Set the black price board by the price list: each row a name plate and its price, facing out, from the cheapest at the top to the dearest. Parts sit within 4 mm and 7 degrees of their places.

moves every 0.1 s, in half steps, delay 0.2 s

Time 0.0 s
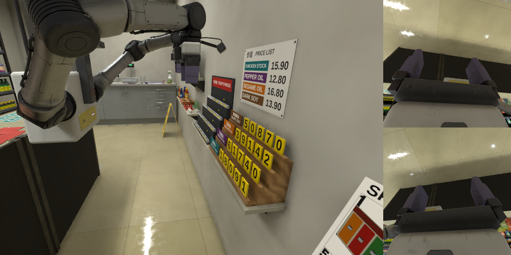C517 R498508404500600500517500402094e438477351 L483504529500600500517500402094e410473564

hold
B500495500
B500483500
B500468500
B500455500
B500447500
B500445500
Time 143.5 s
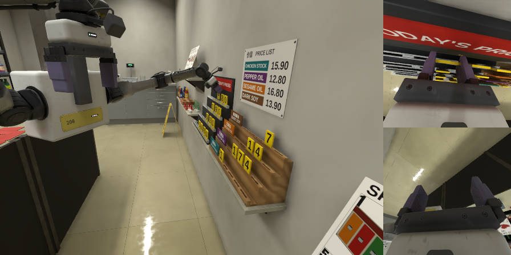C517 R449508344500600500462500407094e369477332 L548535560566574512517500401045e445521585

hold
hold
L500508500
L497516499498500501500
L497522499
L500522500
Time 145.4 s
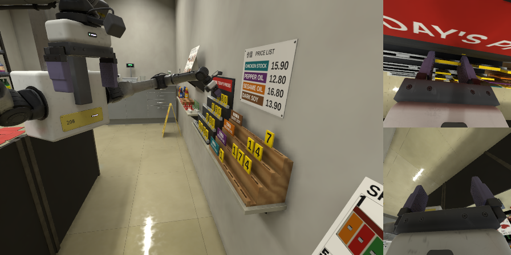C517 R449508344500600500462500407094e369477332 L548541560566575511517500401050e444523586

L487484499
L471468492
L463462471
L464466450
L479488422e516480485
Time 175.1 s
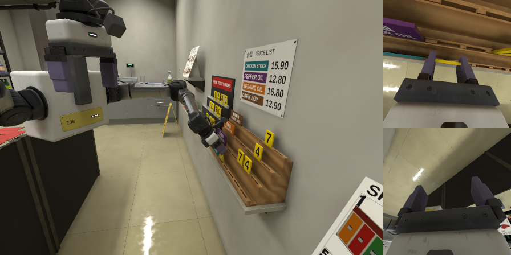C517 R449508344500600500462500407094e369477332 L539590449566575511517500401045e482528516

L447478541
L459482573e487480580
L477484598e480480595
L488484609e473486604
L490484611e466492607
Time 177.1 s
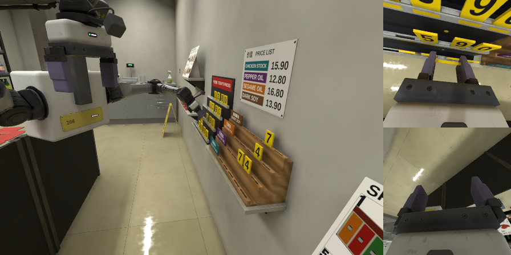C517 R449508344500600500462500407094e369477332 L519570548566574512517500402045e425535598

L515488597e462518512
L536494568e498504501
L551502532e528494489
L540512509e529490491
L517518500
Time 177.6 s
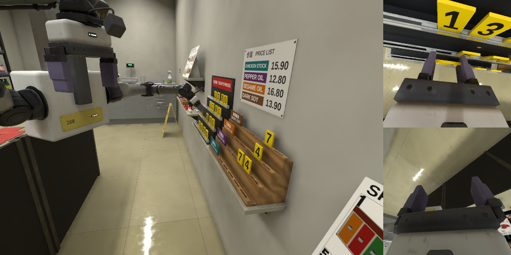C517 R449509344500600500462500408094e369477332 L523568572566575512517500402045e420538600

L502516499
hold
hold
hold
hold
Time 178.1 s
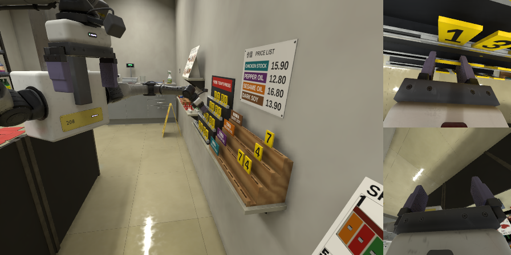C517 R449508344500600500462500407094e369477332 L527571572566574512517500402045e422537599

hold
hold
L500510500
L500520500500502500500
L497524499
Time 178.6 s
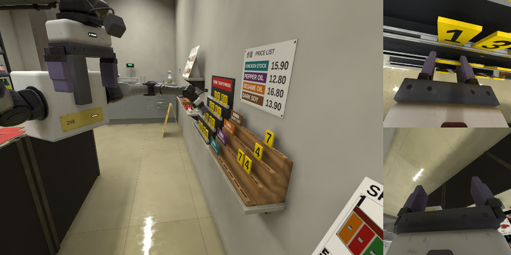C517 R449508344500600500462500407094e369477332 L527571572566574512517500402045e422537599

L498522501
L500520500
L502516499
hold
L500502500
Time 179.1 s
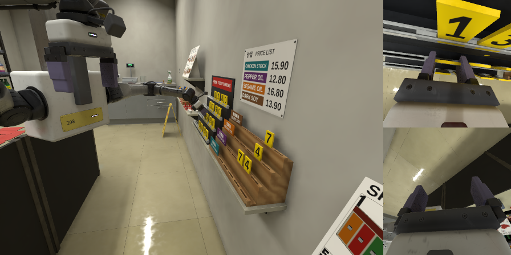C517 R449508344500600500462500407094e369477332 L527577572566574511517500401045e422537599

hold
hold
L500502500500500500510
L500502500500500500505
hold
hold
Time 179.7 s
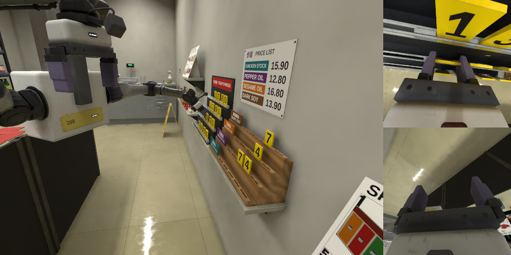C517 R449508344500600500462500407094e369477332 L527577572566574511517500401049e422537599

hold
hold
hold
hold
L485484499
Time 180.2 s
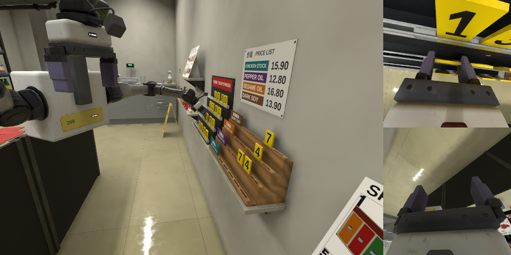C517 R449508344500600500462500407094e369477332 L527577572566574511517500401050e422537599

L470466494
L459454483496496501500
L461448470494490502470
L477458451491482504500
L498474437485472506500
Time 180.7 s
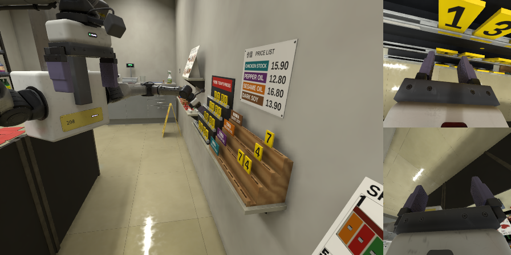C517 R449508344500600500462500407094e369477332 L520568569565575512520498402050e417539601

L511486427484468508500
L513490427484468508500
L513492427483470506500
L512492429483470506500
L512494429483468506500e562464460
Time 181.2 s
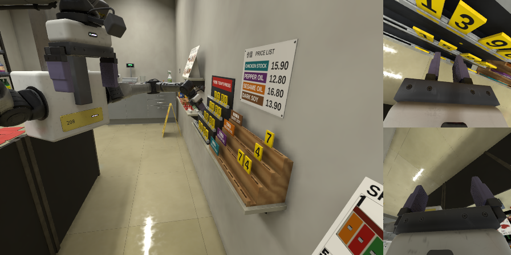C517 R449508344500600500462500407094e369477332 L521564550556581517546486412020e432531594

L514492429483468506500
L514490429481470507500
L511492427482470509500
L511492427484468508500
L513492427483468506500
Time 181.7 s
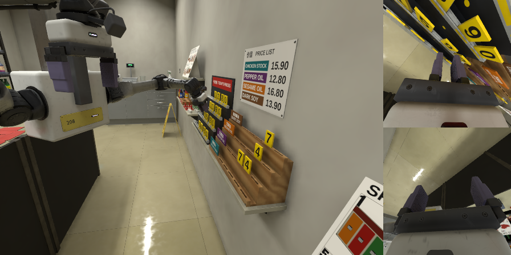C517 R449508344500600500462500407094e369477332 L524562531545587519571478433020e449523583

L513492427483470506500e548474446
L511492427483470506500e543472445
L513490427483468506500
L513490427483468506500
L513492427483470506500
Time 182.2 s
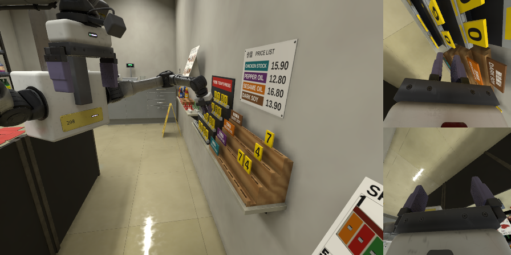C517 R449508344500600500462500407094e369477332 L528559511534593517588475461020e462516568

L513494427483470506500
L516492428483470506500
L519492426483470506500
L523494429483468506500
L528496432483468506500e527494434
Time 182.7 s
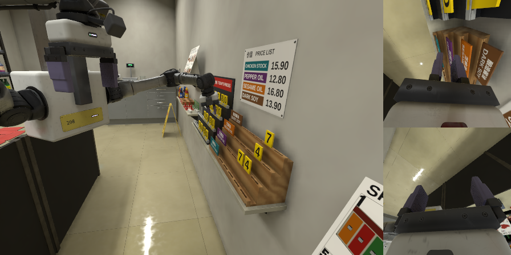C517 R449508344500600500462500407094e369477332 L532557491524597510597477492020e471514551

L541500438485474506500e525496431
L555502447486478503500e524504429
L565510473e521512437
L565516497498496501500
L550522507
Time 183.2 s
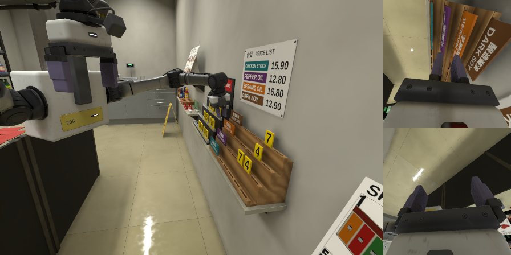C517 R449508344500600500462500408094e369477332 L544558476518598503597482516020e478514533

L530522506
L515514505
L505506502
hold
hold
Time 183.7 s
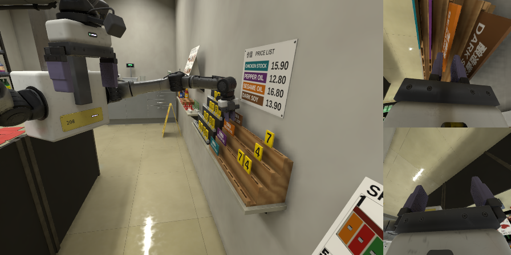C517 R449508344500600500462500407094e369477332 L552562477518598503597482517020e480518527

hold
L500510511
L501520519
L501526521
L501524515499500498486
L501520508
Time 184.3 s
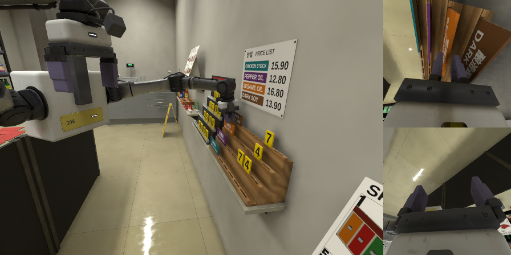C517 R449508344500600500462500407094e369477332 L552565481518598503597482516020e480519530

L501512504
hold
hold
hold
hold
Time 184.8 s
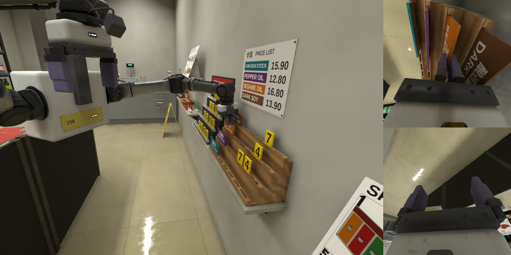C517 R449508344500600500462500407094e369477332 L552568482519598503597481517007e480521531

L502500499500500500497
hold
hold
L504500500500500500505
L504494500498500507500
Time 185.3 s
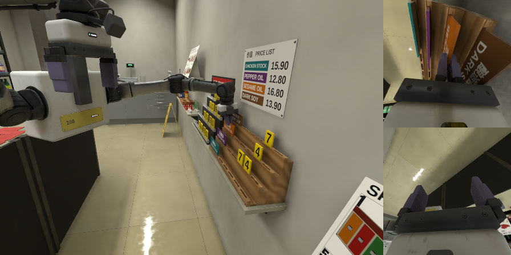C517 R449508344500600500462500407094e369477332 L552568482518598503597482517006e480521531

L503486501497500514500
L503480501497500520500
L502480499498500522500
L501480497497500516500
L500478500500500504507
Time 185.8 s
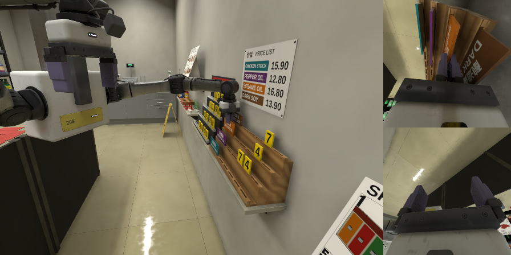C517 R449508344500600500462500407094e369477332 L552565482503600500599497517004e481521524

hold
L500494500500500500500
L500500500
hold
L498498501
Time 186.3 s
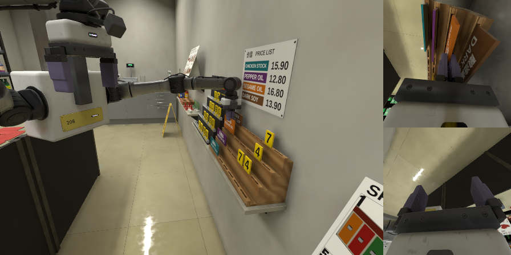C517 R449508344500600500462500407094e369477332 L552562482500600500599500517004e481520522

L487488499
L469478497e492478535
L444480500
L426490513
L424504543
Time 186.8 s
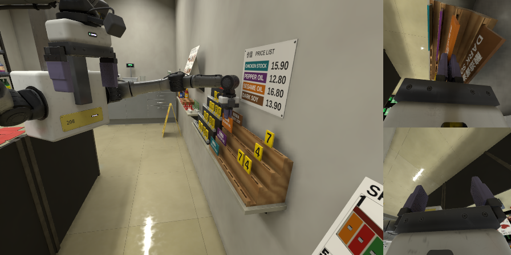C517 R449508344500600500462500407094e369477332 L545559481501600500599499517004e479517530

L436514573
L449518592
L460520598e456510593
L468522602e453510586
L470522603
